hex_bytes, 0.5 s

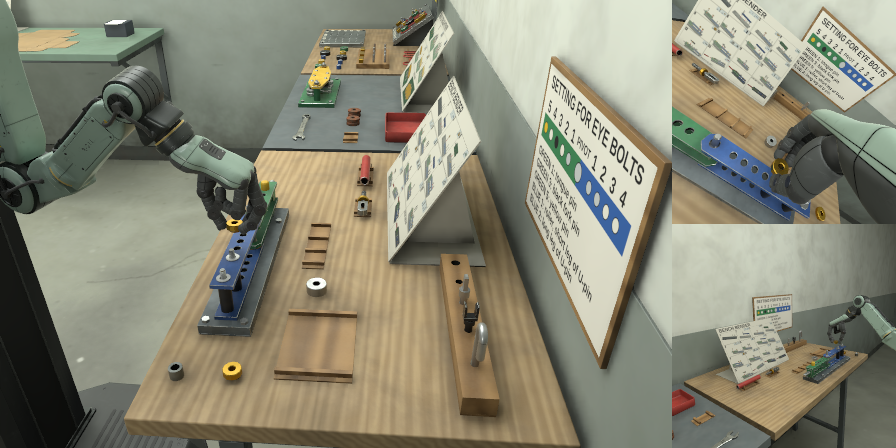R -183 474 826, 1 100 1, 100 -1 -9, 22, tips 20 34 148, 32 75 151, 8 75 149, -13 52 68. Base. Camera 626, -1 50 86, 100 1 0

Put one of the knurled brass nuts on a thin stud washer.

6B27BA882800800800EF8800800800800800800800800800800800800800800800
